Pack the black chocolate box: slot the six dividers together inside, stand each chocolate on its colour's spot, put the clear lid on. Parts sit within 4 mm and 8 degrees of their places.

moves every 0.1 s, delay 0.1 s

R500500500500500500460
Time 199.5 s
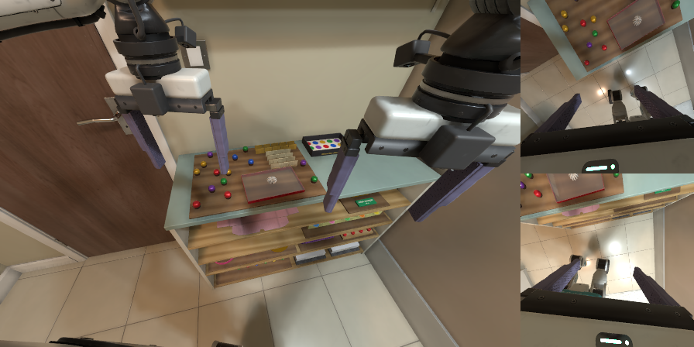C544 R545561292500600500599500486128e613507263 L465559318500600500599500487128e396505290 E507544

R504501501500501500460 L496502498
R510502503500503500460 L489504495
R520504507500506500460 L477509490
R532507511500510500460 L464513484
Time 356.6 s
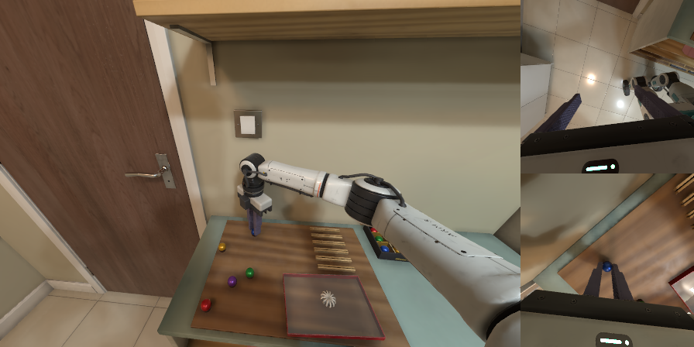C530 R495624363500600500561500421022e557556321 L388586240500600500594500535128e373545172 E479530

R505469500
R512461499
R528471497
R544487496
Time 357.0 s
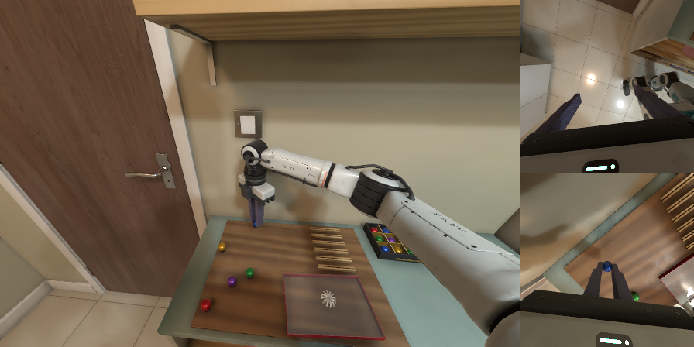C530 R499611363500600500561500421022e564550322 L388586240500600500594500535128e373545172 E479530

R552496496
R554500496
R553501495499500500500
R553500495
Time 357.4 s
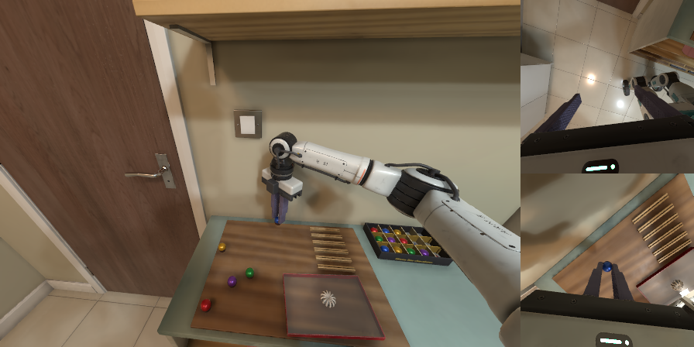C530 R522609361500600500561500421022e586550316 L388586240500600500594500535128e373546172 E479530

R553500496
R553500496
R553500495
R553500496
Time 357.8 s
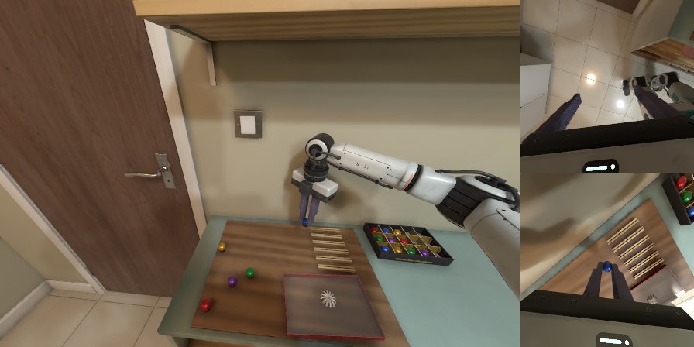C530 R545609358500600500561500421022e603549307 L388586240500600500594500535128e373546172 E479530

R552500496
R552500495
R553500496
R553500496
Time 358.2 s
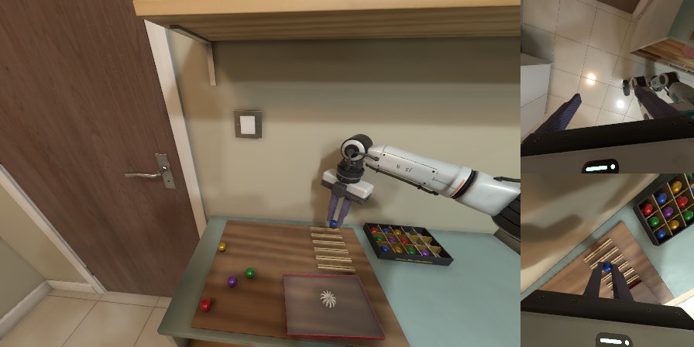C530 R569609356500600500561500421022e616547295 L388586240500600500594500535128e373546172 E479530

R553500496
R553500496
R553500496
R553500495
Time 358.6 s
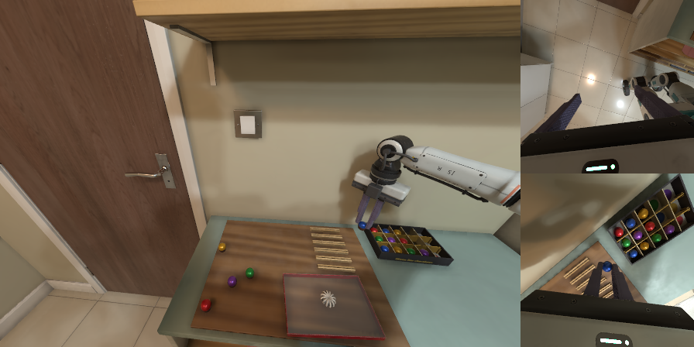C530 R592609354500600500561500421022e624544284 L388586240500600500594500535128e373546172 E479530

R552500496
R552500496
R553500496
R552501496
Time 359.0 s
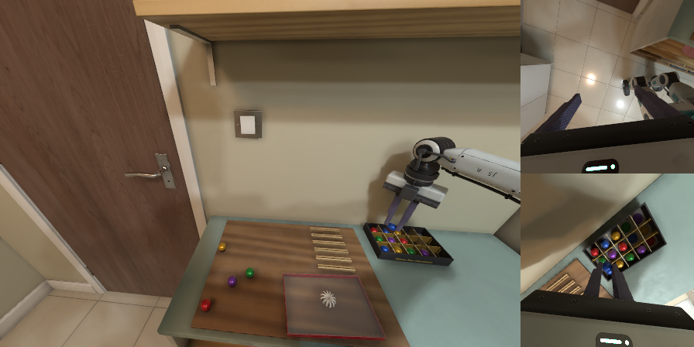C530 R616609352500600500561500421022e628542277 L388586240500600500594500535128e373545172 E479530

R547508496
R539515497
R523519498
R508518499
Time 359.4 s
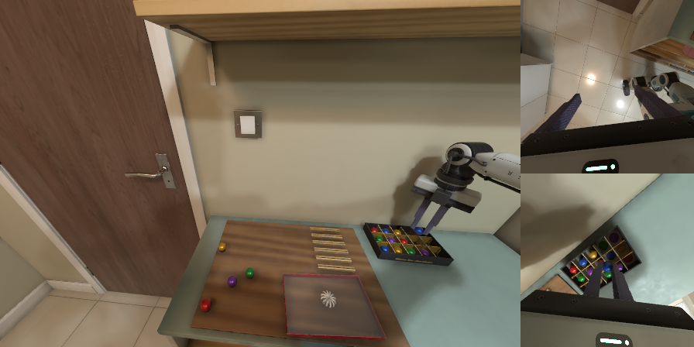C530 R635613350499600500561500421022e628542276 L388586240500600500594500535128e373546172 E479530

R500510500
hold
R500500500
hold
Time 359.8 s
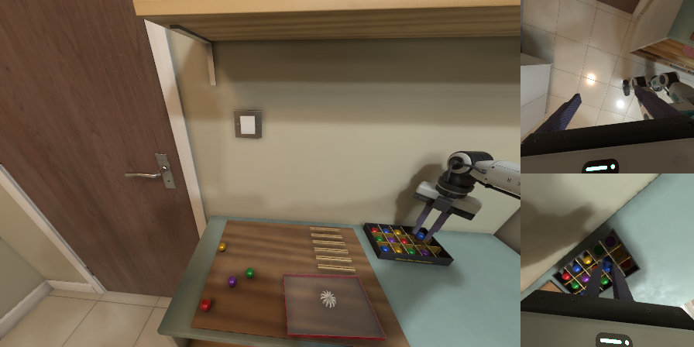C530 R635617350500600500561500421022e628542276 L388586240500600500594500535128e373545172 E479530

R500501500
R499506500
R499511499
R500514500
R500513500
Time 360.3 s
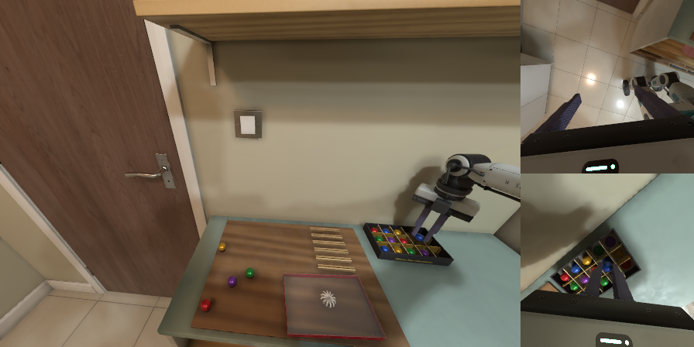C530 R635620350500600500561500421022e628543276 L388586240500600500594500535128e373545172 E479530

R500508500
hold
hold
hold
